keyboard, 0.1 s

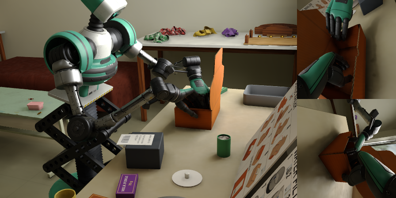R 155 509 1217, 64 77 -4, 24 -15 96, 19, tips 13 29 124, 21 63 124, 4 63 124, -12 61 121, -27 64 109. L 181 554 1353, -1 100 0, -25 0 97, 23, tips 14 -28 124, 21 -65 125, 4 -65 125, -13 -66 121, -28 -68 109. Base. Camera 1311, -2 34 94, 100 6 0

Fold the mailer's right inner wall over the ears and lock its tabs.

R> x13 middle 0 1 1
